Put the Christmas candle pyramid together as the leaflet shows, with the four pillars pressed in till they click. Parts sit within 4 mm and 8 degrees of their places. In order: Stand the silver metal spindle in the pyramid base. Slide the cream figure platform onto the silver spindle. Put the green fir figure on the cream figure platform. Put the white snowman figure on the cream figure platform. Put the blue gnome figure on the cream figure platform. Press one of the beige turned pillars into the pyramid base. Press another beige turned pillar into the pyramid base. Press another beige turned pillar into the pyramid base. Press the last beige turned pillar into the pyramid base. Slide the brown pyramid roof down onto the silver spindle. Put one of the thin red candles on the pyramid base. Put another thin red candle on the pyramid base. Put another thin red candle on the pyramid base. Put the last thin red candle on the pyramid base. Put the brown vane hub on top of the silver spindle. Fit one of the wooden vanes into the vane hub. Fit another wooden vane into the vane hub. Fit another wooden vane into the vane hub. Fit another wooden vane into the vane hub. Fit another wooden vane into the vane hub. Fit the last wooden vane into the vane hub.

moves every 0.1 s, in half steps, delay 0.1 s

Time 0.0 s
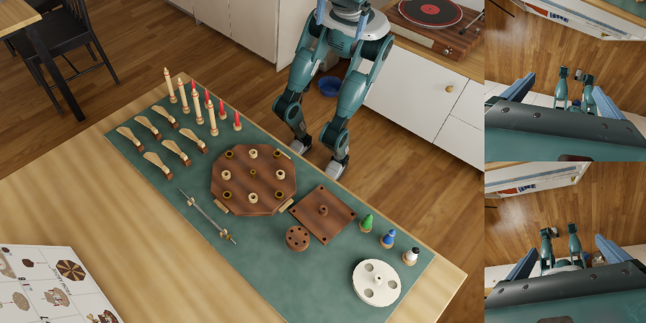C552 R510635526499600500426500567110e468593587 L556643469499600499426500567110e627600450

hold
B502501500
B505505499
B511510498
B517515497
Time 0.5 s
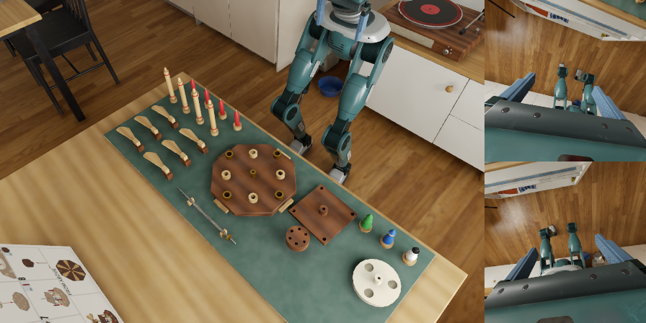C552 R510635524499600500426500567110e468593586 L555643468499600499426500567110e627600449

B523520496
B528524496
B532528495
B536531494
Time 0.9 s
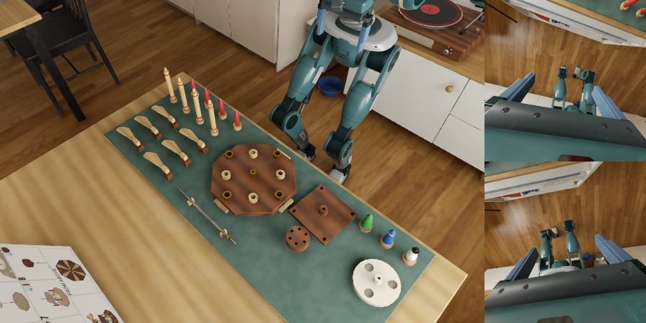C552 R509635512499600500427500568110e468593576 L554643455499600499427500568110e626600437

B539534493
B542536493
B544538493
B544538493
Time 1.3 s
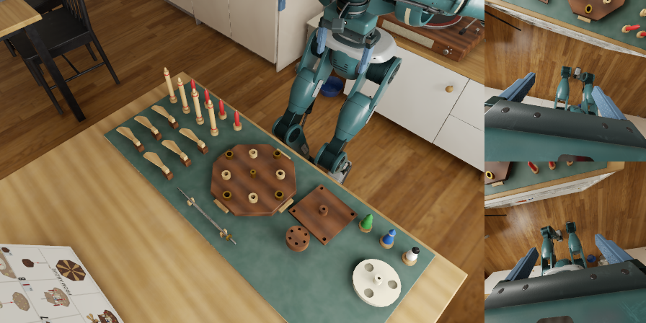C552 R507635488499600500428500569110e467593551 L551643430499600499428500570110e622600408

B544538493
B544538493
B542537493
B541535493
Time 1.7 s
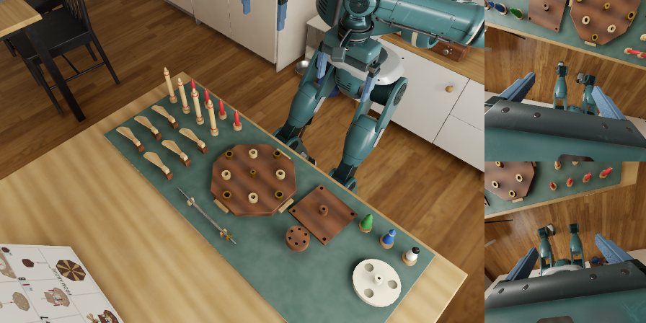C552 R505635468499600500429500571110e466593535 L548643409499600499430500571110e619600390

B538532494
B534529494
B529526495
B525522496
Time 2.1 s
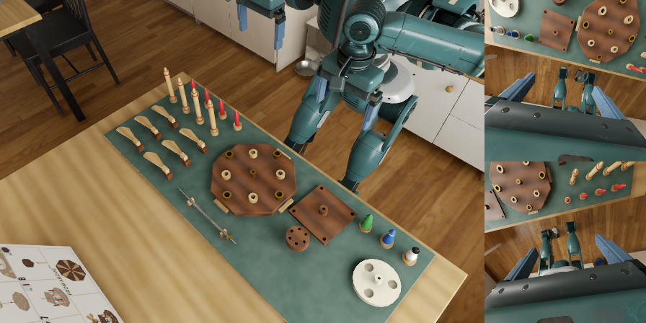C552 R502635447499600500431500572110e465593512 L544643388499600499431500572110e614600364

B520517497
B514512498
B508507498
hold
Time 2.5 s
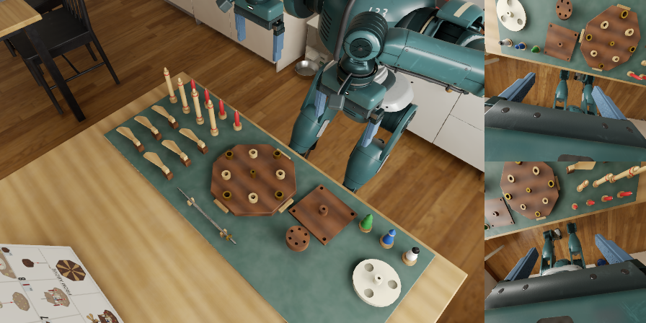C552 R501636440500600500431499573110e464593505 L543643380499600499432500573110e613600356

hold
hold
hold
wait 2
L499500504503500501500
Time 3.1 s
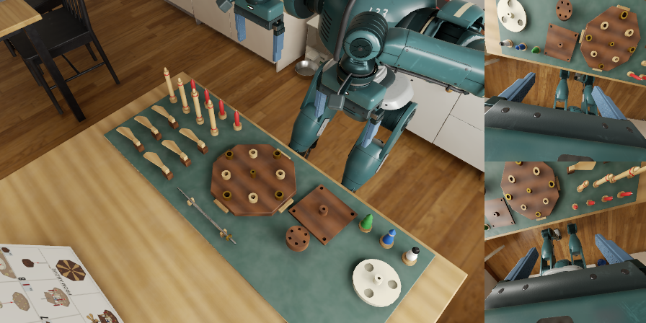C552 R501635440499600500431500573110e464593505 L543643380499600499432500573110e612600355

L497502511507498502500
L496504520513494502500
L495504529520492504500e506502500
L492500540527488506500e513500500
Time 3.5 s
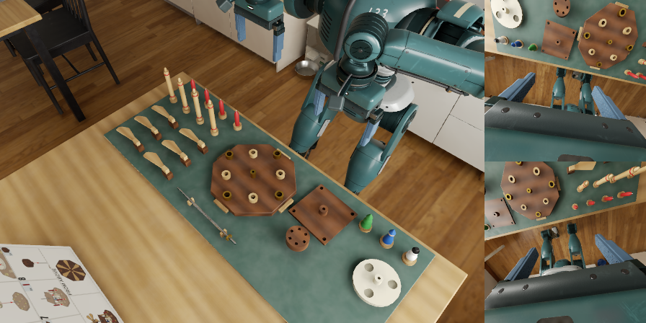C552 R501635440499600500431500573110e464593505 L542643383498600506430494571110e613601355

L491498549533486506500e512506498
L487494559542482505500e513510496
L485486564548478506500e513512496
L482474569552472506500e518512496
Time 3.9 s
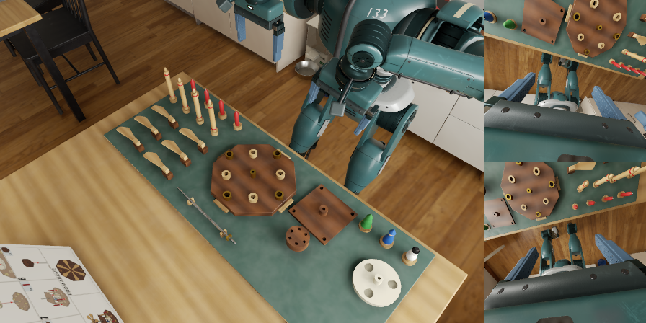C552 R501635440499600500431500573110e464593505 L540643394491595531423474559110e615602354

L478464570559468506500e522514497
L471450566566462502500e522514497
L464436558571458498500e522514497
L458424545577452496500e524520496
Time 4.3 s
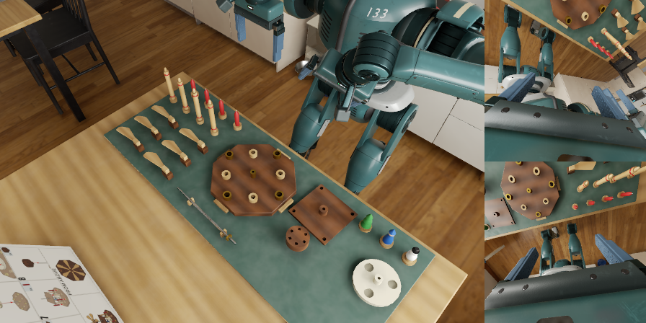C552 R501635440499600500431500573110e464593505 L534634408477573564414454522110e619605354

L453414530582448493500e527520498
L447404506586444487500e527516500
L443404480589444482500e527518500
L440408452592442479500e529520499
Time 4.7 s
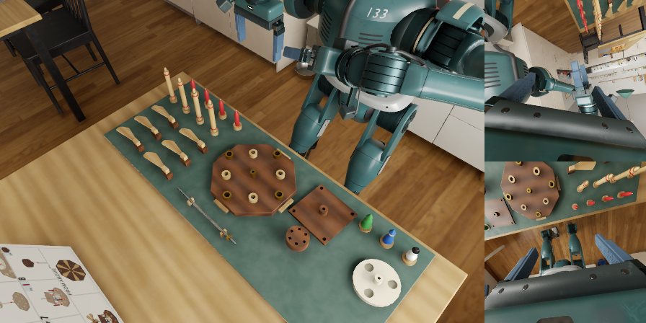C552 R501635440499600500431500573110e464593505 L526619413455537581413461470110e623607353

L439422423596440473500e532520500
L442440399599438468500e528522502
L448464378600438464500e530524503
L458490364600440459500e528524503
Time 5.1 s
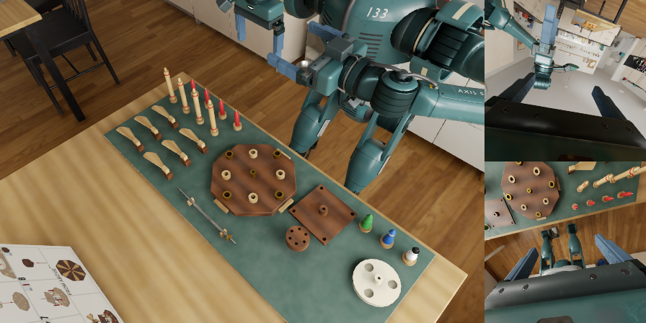C552 R501635440499600500431500573110e464593505 L514602399425496566434513426110e629611353

L470520356602442457500e531520505
L483550356604444456500e529518505
L499578368599448455500
L515602382598452452500
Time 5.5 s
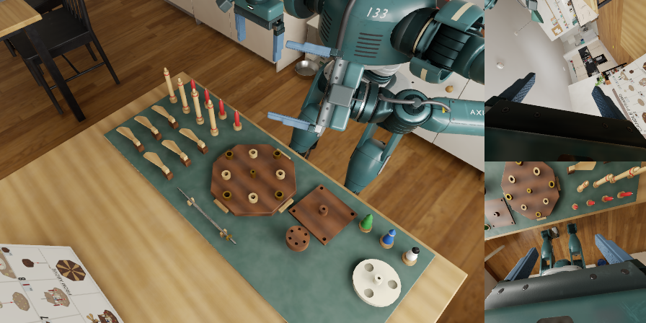C552 R501635440499600500431500573110e464593505 L507604370403489522478579443110e635615354

L529616400596454452500
L541624426592456452500
L550628452588460453500
L558624477583464452500
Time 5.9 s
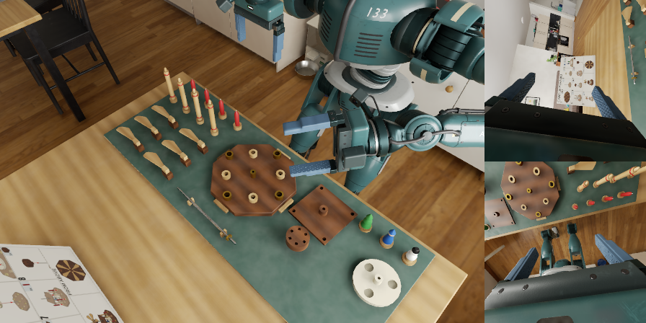C552 R501635440499600500431500573110e464593505 L512628349402519491519598507110e641618356

L563618499578470454500
L566604515573474458500
L566592529567478460500
L563578539561482461500
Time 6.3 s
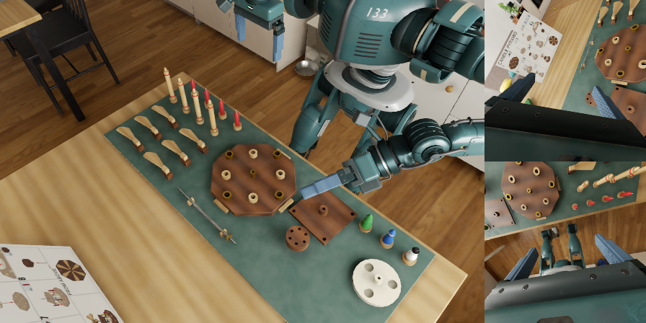C552 R501635440499600500431500573110e464593505 L527654348419558493539562569110e646622358

L558562542554484466500
L553548542547488470500
L546538540540490474500
L539526536533492479500
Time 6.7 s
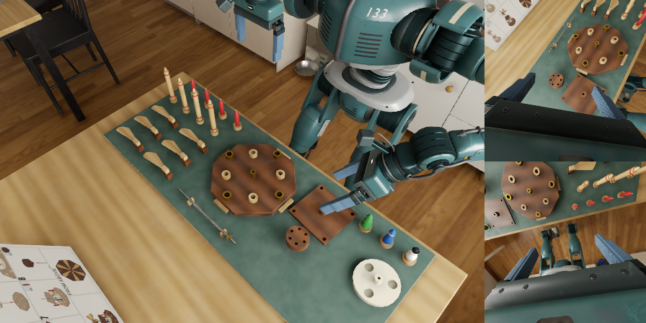C552 R501635440499600500431500573110e464593505 L537666356433574509540526588110e649623359

L531518530526496483500
L522512522519498488500
L513508513512498492500
hold
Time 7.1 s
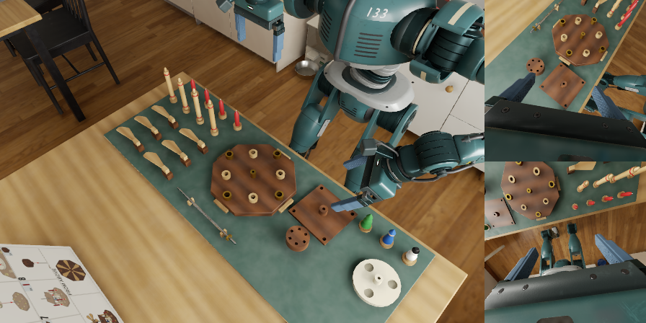C552 R501635440499600500431500573110e464593505 L544670362442578522538503592110e650625360

L501500502
hold
hold
R495508491502502499460
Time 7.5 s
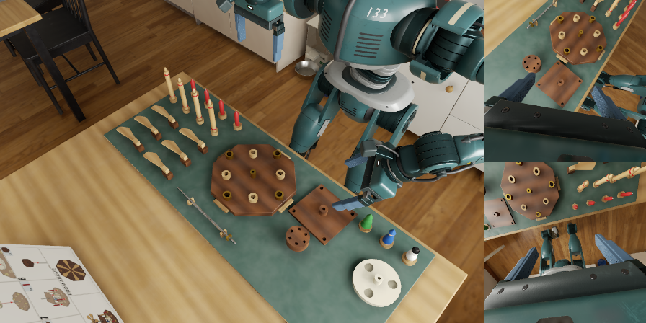C552 R501635440499600500431500573110e464593505 L545671363443579523538500593110e650625360

R489518480503508497460
R481534460503518491460
R474546445506528486460
R470558434508538480460
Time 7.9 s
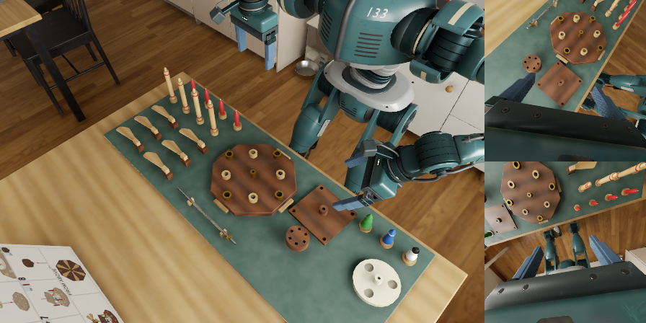C552 R498642433506600503440501580080e463596499 L545671363443579523538500593110e650625360

R468562426508544479460
R467562424505546477460e495538458
R469562422503546476462e497540459
R468564420500548475500e497546459
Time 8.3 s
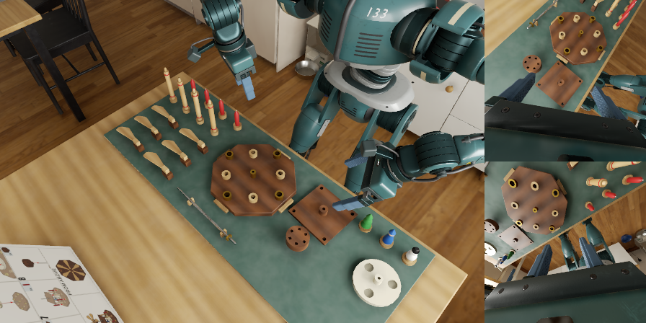C552 R492653419521598504466504594049e462602492 L545671363443579523538500593110e650625360

R468564420498548475500e498550461
R467562418496546474500
R467562418494546475500
R467562416492548475500
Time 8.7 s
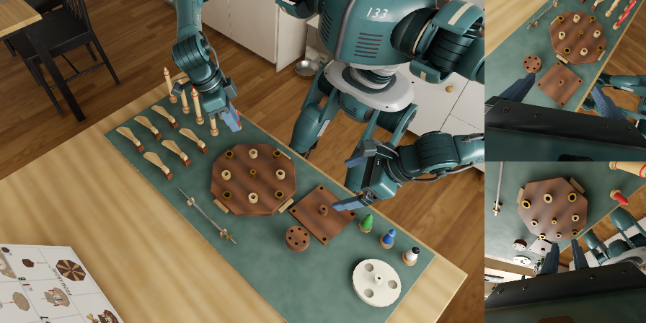C552 R485668400540591491504508600024e462616481 L545671363443579523538500593110e650625360

R466562414489548478500
R464562415487548479500
R464560415485548480500
R464562413483548480500
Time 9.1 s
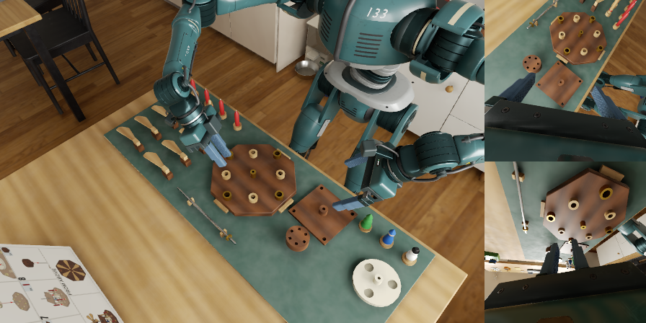C552 R478680385546584473534512593024e463625476 L545671363443579523538500593110e650625360

R462560414481548481500
R463556417482544485500
R466550427484538488500
R473538443487528492500
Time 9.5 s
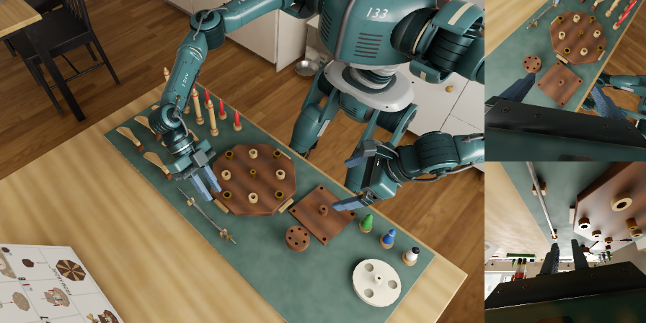C552 R470693366543573447565516574024e470640467 L545671363443579523538500593110e650625360

R483524466491516497500
R493510483496508499500
hold
hold
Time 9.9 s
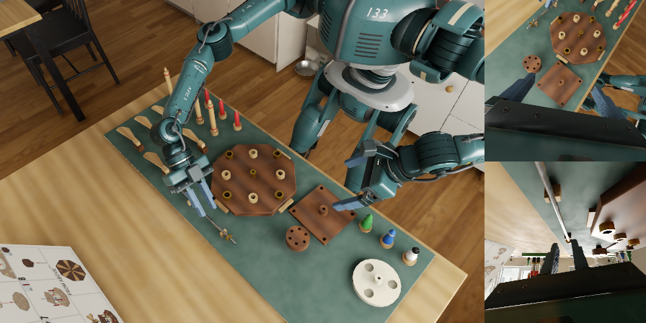C552 R468697362540570441571517568024e473643464 L545671363443579523538500593110e650625360

hold
R499510498
R501524496501498502500
R503536495
R501538497
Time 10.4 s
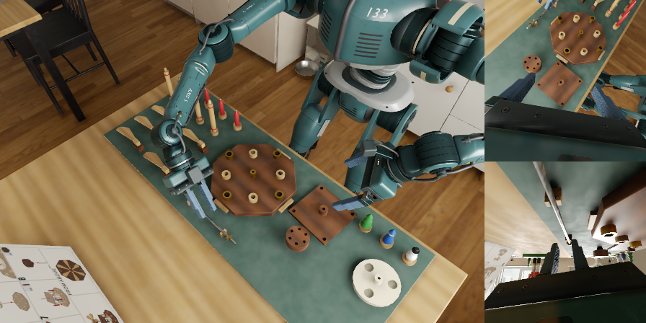C552 R468700361540570441570518569024e475646461 L545671363443579523538500593110e650625360

R500532500
R498518501
R500506500
R502502499
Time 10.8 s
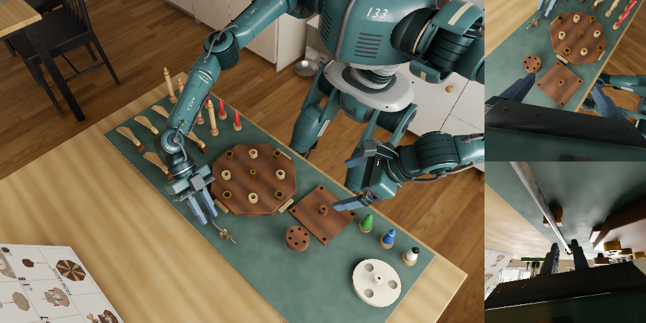C552 R468705361540570441570518569024e477648460 L545671363443579523538500593110e650625360

R500502500500500500476
hold
hold
hold
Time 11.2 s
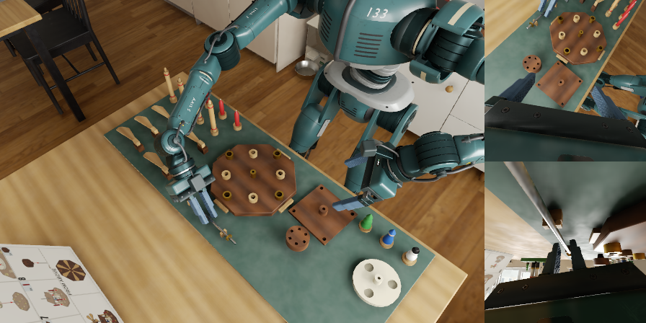C552 R468705361540570441570518569010e477648460 L545671363443579523538500593110e650625360

hold
hold
hold
hold
R500494500 L504506486500500500460
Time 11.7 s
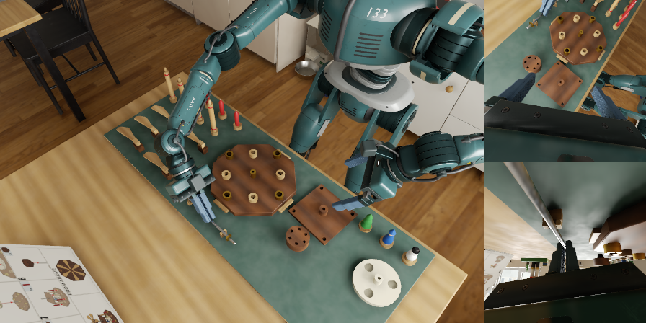C552 R468705361540570441570518569004e477648460 L545671363443579523538500593110e650625360

R500486500 L507514470500500500460
R500476500 L516526446500500500460
R503468501501498502500 L524534425500502500460
R507460510509488510500 L530544410500512500460
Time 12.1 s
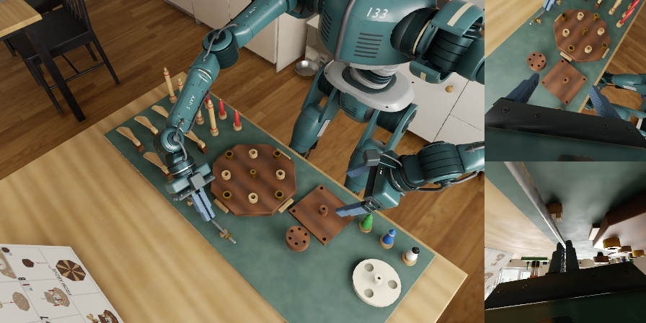C552 R468702361540570441570518569004e475646462 L547675355443579523538500592088e651626360

R515456520521476520500 L533548407500526500460
R524450530529466531500 L536552409500542500468e448498475
R526446536533460538500 L539550412500556500500e426500465
R526442542533458544500 L538548414498560501500e406506463
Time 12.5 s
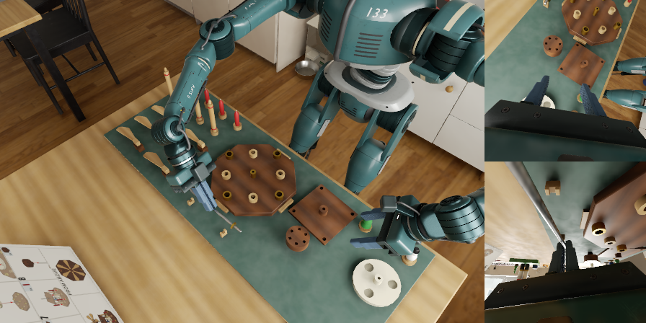C552 R471694365537582456557517580004e475637460 L553683338448579533553499585056e645627357

R526444542530456547500e515414489 L535546426499556503500
R527444544525456551500 L528534443499544503500
R528442541520456550500 L517522463498528501500
R530444541517456551500 L509512482497514499500
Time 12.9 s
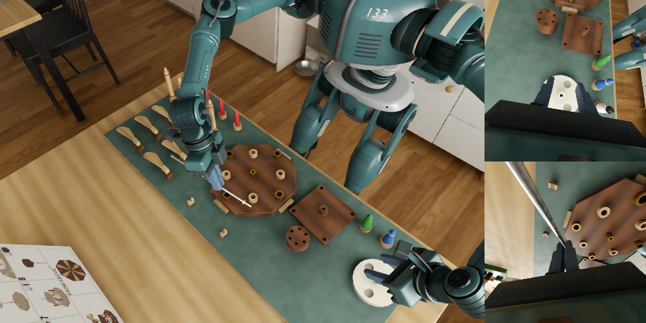C552 R477681374512598485521512597004e477616458 L561692322465578551583500556042e624630350

R530446541511458553500
R532450542505458555500
R536456541501458554500
R541472542496458554500
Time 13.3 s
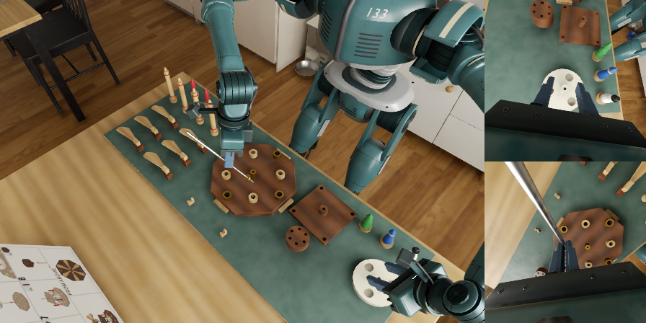C552 R483670383476597490486507599004e481599462 L561693321467579552585500553042e623630350

R544490540494458552500
R543510536489458552500
R539524529486462547500
R528526521486470534500
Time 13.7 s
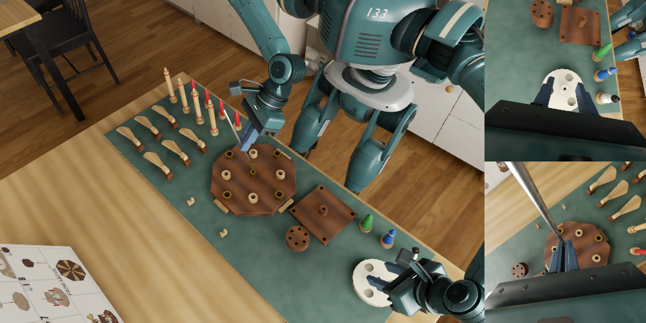C552 R491668390450583475459502591004e485589463 L561693321467579552585500553042e623630350

R516520512490480522500
R508512506495490510500
hold
R500500500
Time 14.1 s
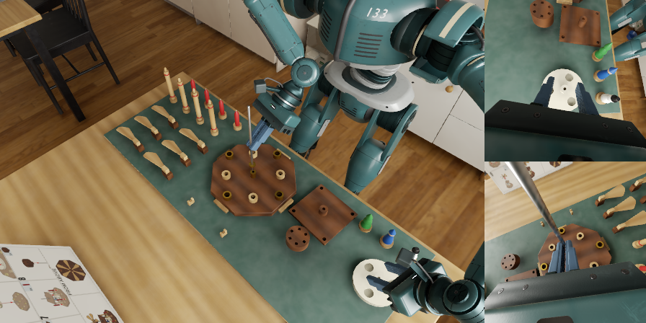C552 R495673393442571461444500583004e489587461 L561693321467579552585500553042e623630350

hold
hold
hold
R500502500501500502500
R501506502
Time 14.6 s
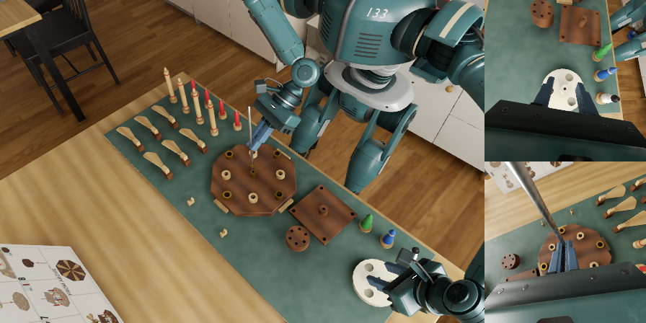C552 R495673393442571461444500583004e489587461 L561693321467579552585500553042e623630350

R503510503503500503500
R503510503
R501510502
R498510501
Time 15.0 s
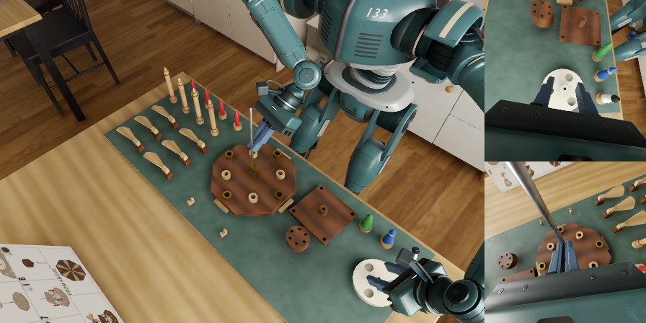C552 R495674394440571462444498583004e490588460 L561693321467579552585500553042e623630350

R500510500
R500510500
R500510500
R499510498
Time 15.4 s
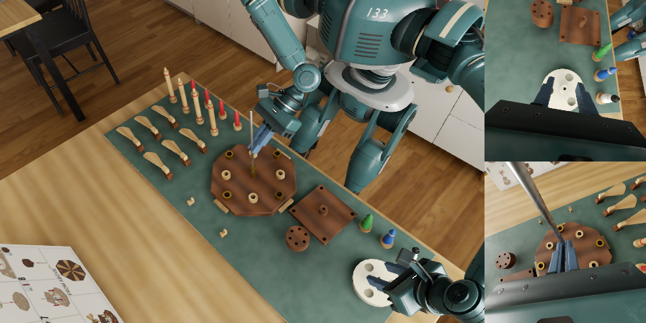C552 R495677394441571461444498583004e490589459 L562693321467579552585500553042e623630350

R499510498
R498512501
R498512501
R498512501
